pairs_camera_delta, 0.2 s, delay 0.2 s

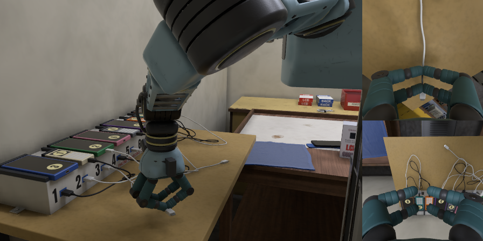R 85 -176 1011, -6 96 27, -36 23 -91, 13, tips 19 -15 109, 19 15 109, -19 15 109, -19 -15 109. L -39 179 623, -1 96 27, 88 -12 46, 0, tips 19 5 109, 19 -6 109, -19 -5 109, -19 6 109. Base. Camera 1199, -1 -97 -24

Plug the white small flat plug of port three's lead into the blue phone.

R: position x=+0 y=+0 z=+0 grip=-1 thumb thumb_x=+0 thumb_y=+0 thumb_z=+0 index index_x=+0 index_y=+0 index_z=+0 middle middle_x=+0 middle_y=+0 middle_z=+0 ring ring_x=+0 ring_y=+0 ring_z=+0 | L: position x=-28 y=-16 z=-9 rotation rx=+0.8 ry=+31.1 rz=+7.7 thumb thumb_x=+0 thumb_y=-8 thumb_z=-6 index index_x=+0 index_y=+11 index_z=-9 middle middle_x=+0 middle_y=+11 middle_z=-10 ring ring_x=+0 ring_y=-12 ring_z=-10 | base forward=+0 left=+0 turn_left=+0.0
